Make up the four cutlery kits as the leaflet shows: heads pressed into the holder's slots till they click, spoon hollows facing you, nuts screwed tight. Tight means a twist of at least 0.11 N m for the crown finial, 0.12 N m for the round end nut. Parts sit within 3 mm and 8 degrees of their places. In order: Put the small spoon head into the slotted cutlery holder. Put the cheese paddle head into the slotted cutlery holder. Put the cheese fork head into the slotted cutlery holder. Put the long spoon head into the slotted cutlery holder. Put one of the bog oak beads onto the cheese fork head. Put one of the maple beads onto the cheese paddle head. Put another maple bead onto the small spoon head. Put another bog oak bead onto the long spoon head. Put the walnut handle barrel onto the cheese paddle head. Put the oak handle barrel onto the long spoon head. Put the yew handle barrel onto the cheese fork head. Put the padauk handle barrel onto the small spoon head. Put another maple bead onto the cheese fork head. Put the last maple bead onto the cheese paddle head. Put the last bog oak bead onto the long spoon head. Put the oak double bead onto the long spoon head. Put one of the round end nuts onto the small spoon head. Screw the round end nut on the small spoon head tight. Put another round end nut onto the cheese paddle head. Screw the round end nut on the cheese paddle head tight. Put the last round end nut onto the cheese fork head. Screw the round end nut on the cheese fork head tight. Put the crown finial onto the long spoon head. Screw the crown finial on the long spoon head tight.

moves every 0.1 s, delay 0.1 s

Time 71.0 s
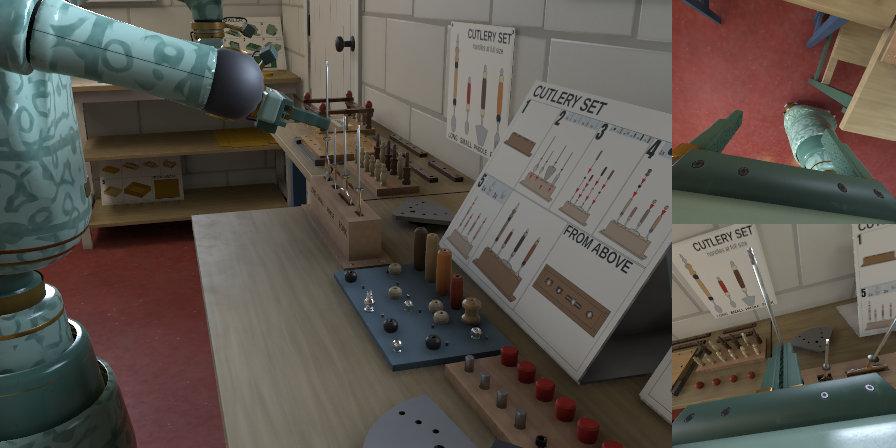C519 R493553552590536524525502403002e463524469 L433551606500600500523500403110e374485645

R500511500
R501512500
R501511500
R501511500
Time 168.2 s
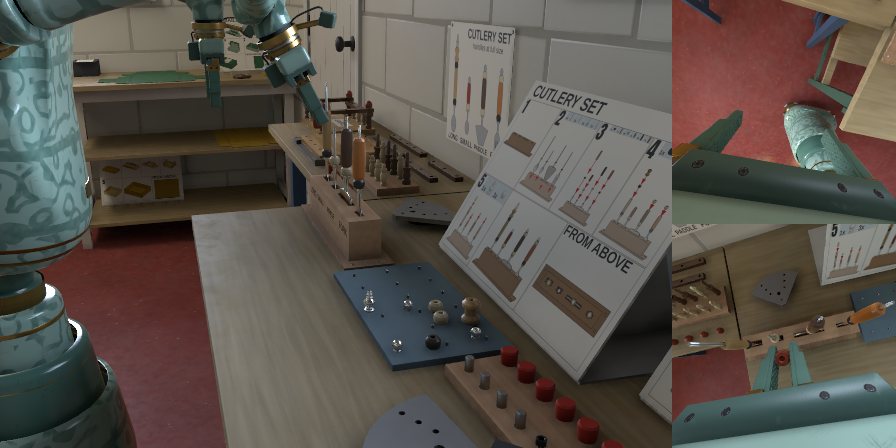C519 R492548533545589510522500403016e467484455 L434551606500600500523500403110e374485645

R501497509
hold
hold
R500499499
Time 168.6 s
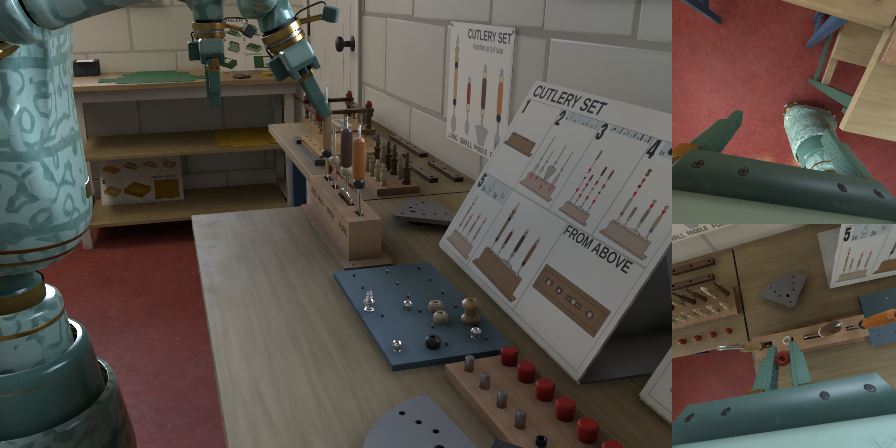C519 R493546537544589511524500403016e467484459 L434551606500600500523500403110e374485645

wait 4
R501500500
R503500501
R504501501
R504501501500500499500
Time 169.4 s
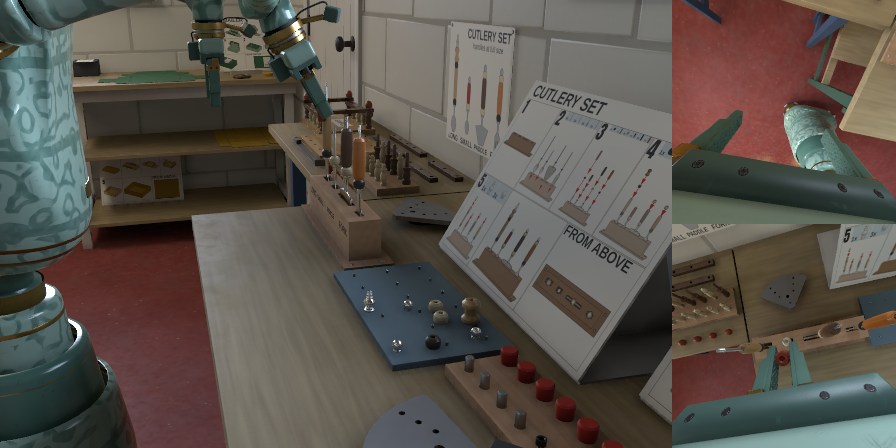C519 R494547538544589511524500403016e467484459 L434551606500600500523500403110e373485645

R504501500
R504501500
R504501501
R504501501
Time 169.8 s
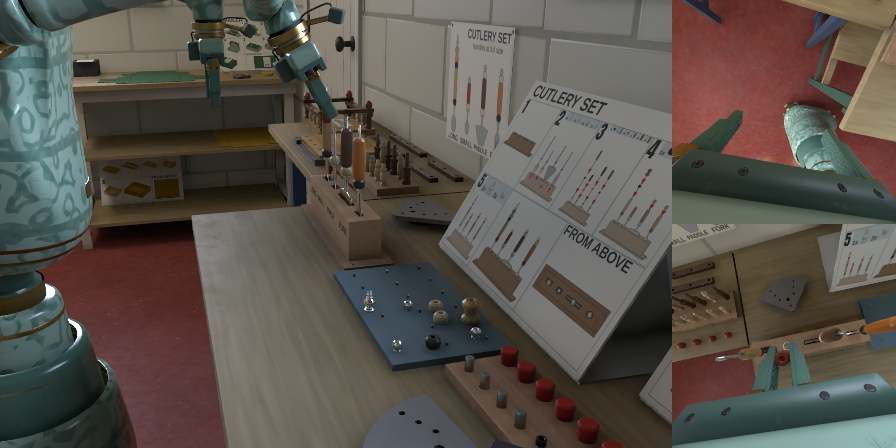C519 R496547538545589511524500403016e467485460 L434551606500600500523500403110e373485645

R504501501
R504501501
R503501501
R503502501
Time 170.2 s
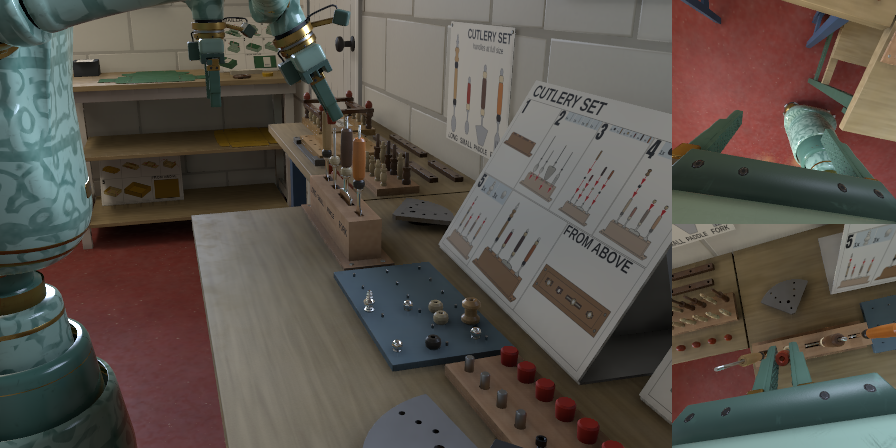C519 R498548538545589511524500403016e467486461 L434551606500600500523500403110e373485645

R502503500e500500501
R500503500e499497501
R500502500
R499502499
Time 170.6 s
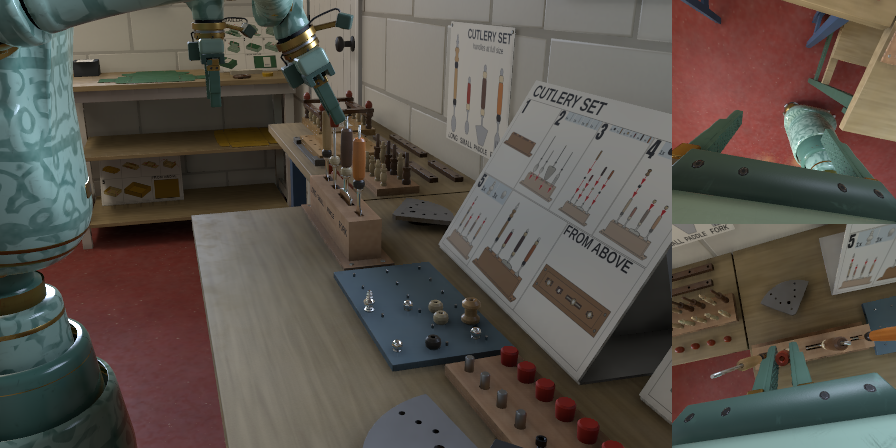C519 R499549539545589511524500403016e467486461 L434551606500600500523500403110e373485645

R499504499
R500503500
R500503500
R500503499
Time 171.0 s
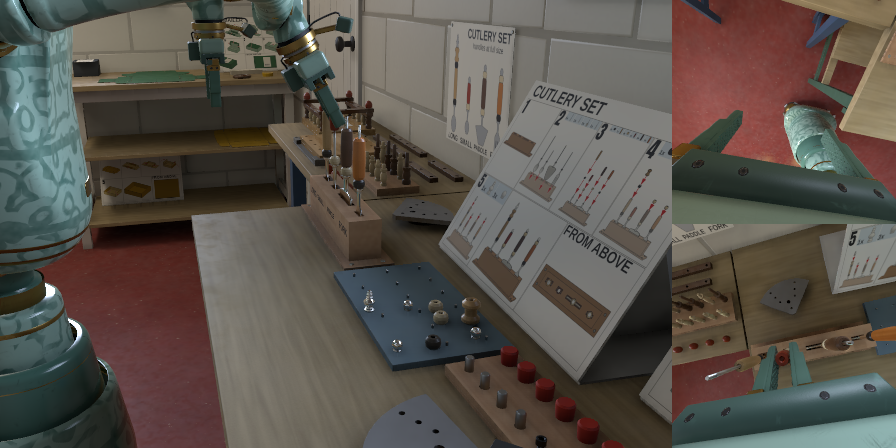C519 R499551539545589511524500403016e467487461 L434551606500600500523500403110e374485645

R500502499
hold
hold
R499504500
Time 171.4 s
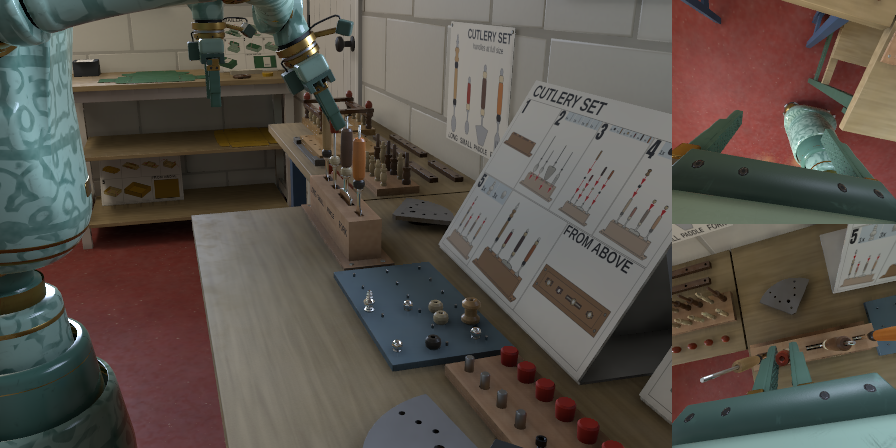C519 R499552539545589511524500403016e467487461 L434551606500600500523500403110e374485645

R499508500
R500511500
R500513500
R500514500
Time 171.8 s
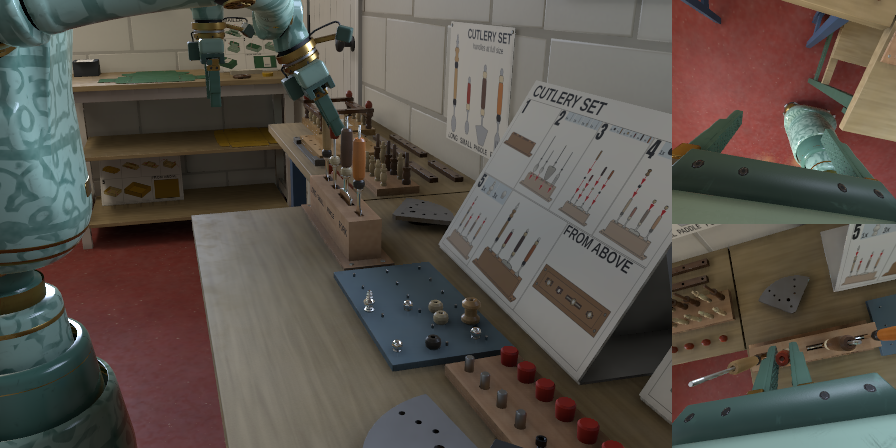C519 R499555539545589511524500403016e467489462 L434551606500600500523500403110e374485645

R500513500
R500511500
R500509500
R500505501
